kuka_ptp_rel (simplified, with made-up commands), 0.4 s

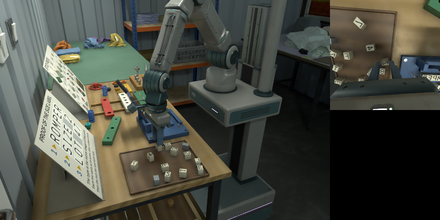R joints -24 37 9 106 -9 38 33, 491 254 52, 0 0 -100, 8 -100 0, 29. Torso joints 479. Base. Camera 760 981 569, -34 -82 -46, -92 39 -1

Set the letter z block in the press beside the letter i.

PTP_REL {A1 -0.35, A2 1.80, A3 -0.45, A4 0.16, A5 -0.33, A6 -1.97, A7 0.28}
